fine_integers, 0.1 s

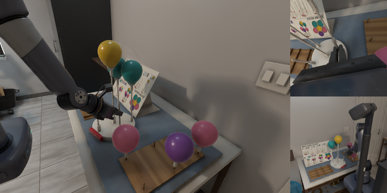R 517 -57 995, 76 23 -61, 29 -96 0, 6. Base. Camera 321 -548 1340, 50 74 -45, 84 -54 5
51678,-5701,99513,-26781,-3934,-13247,561,0,0,0

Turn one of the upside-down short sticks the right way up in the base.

51725,-5682,99173,-26779,-3935,-13252,32,-8,4,0
